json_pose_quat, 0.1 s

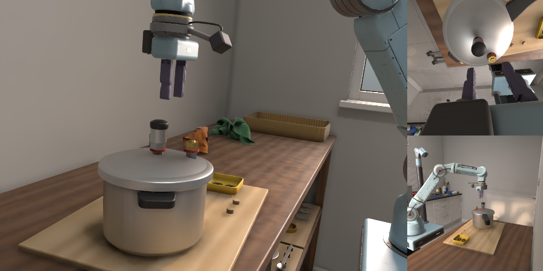R 523 329 275, 1 0 -100, 10 -99 0, 44. Camera 220 852 335, 40 -89 -21, -90 -42 8
{"arm": {"position": [0.523, 0.329, 0.275], "rotation": [0.002, -0.999, -0.052, -0.007], "gripper": 0.044}}

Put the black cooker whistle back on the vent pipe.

{"arm": {"position": [0.503, 0.315, 0.308], "rotation": [0.002, -0.999, -0.051, -0.006]}}
